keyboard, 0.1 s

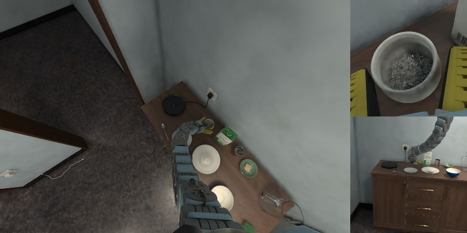R 251 998 317, 77 57 29, 36 0 -93, 92. Base. Camera 1039, 0 93 36, 100 0 0

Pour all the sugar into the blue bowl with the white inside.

> d4 f3 w2
